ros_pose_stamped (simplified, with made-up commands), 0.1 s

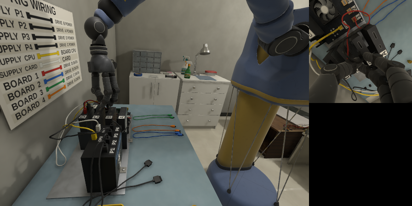R 269 -1050 997, 18 8 -98, 54 83 17, 0, tips 0 -7 177, 15 15 179, -15 4 178. Base. Camera 787 -902 1231, -91 9 -41, 7 100 7
pose: {position: {x: 0.2694, y: -1.0500, z: 0.9966}, orientation: {x: 0.287, y: 0.953, z: 0.066, w: 0.072}}
gripper: {position: 0.0000}
thumb: {thumb_x: 0.0000, thumb_y: -0.0068, thumb_z: 0.1769}
index: {index_x: 0.0152, index_y: 0.0145, index_z: 0.1785}
middle: {middle_x: -0.0152, middle_y: 0.0035, middle_z: 0.1782}
base: {forward: 0.0000, left: 0.0000, turn_left: 0.000}

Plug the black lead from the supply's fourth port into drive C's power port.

pose: {position: {x: 0.2671, y: -1.0539, z: 0.9939}, orientation: {x: 0.287, y: 0.954, z: 0.059, w: 0.067}}
thumb: {thumb_x: 0.0000, thumb_y: -0.0002, thumb_z: 0.1743}
index: {index_x: 0.0152, index_y: 0.0082, index_z: 0.1764}
middle: {middle_x: -0.0152, middle_y: -0.0018, middle_z: 0.1760}
